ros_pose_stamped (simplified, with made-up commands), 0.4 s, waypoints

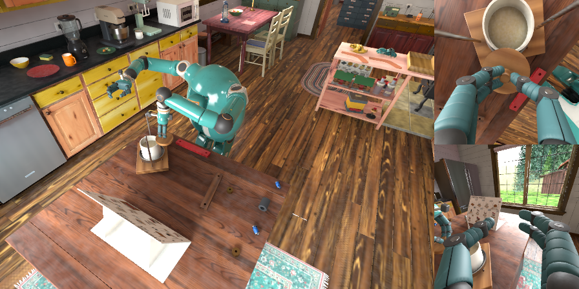R 541 -163 1238, 73 68 0, 68 -73 1, 40, tips 0 -29 146, 12 28 147, -12 28 147. L 461 121 1102, 8 -9 -99, -74 -67 0, 8, tips 0 13 145, 12 -12 146, -12 -12 146. Base. Camera 944 973 1898, -53 -51 -67, -71 70 3
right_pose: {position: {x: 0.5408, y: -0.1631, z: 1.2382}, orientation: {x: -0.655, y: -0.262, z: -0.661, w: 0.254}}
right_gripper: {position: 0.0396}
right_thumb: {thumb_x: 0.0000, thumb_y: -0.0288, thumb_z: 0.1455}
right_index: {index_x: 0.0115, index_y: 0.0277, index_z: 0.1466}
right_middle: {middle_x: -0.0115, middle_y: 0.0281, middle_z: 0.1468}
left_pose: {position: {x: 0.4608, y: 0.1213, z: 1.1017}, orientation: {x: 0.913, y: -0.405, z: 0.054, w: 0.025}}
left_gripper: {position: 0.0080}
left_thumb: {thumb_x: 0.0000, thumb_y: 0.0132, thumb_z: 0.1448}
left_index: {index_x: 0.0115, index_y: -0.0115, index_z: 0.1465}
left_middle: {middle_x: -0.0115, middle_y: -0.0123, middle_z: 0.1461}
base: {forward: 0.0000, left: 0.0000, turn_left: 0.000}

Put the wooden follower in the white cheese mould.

right_pose: {position: {x: 0.5403, y: -0.1630, z: 1.2385}, orientation: {x: -0.655, y: -0.263, z: -0.661, w: 0.254}}
right_gripper: {position: 0.0404}
right_thumb: {thumb_x: 0.0000, thumb_y: -0.0290, thumb_z: 0.1455}
right_index: {index_x: 0.0115, index_y: 0.0276, index_z: 0.1465}
right_middle: {middle_x: -0.0115, middle_y: 0.0282, middle_z: 0.1468}
left_pose: {position: {x: 0.4726, y: 0.1020, z: 1.1075}, orientation: {x: 0.912, y: -0.405, z: 0.057, w: 0.025}}
left_gripper: {position: 0.0000}
left_thumb: {thumb_x: 0.0000, thumb_y: -0.0002, thumb_z: 0.1387}
left_index: {index_x: 0.0115, index_y: -0.0006, index_z: 0.1417}
left_middle: {middle_x: -0.0115, middle_y: -0.0024, middle_z: 0.1419}
base: {forward: 0.0001, left: -0.0001, turn_left: 0.000}
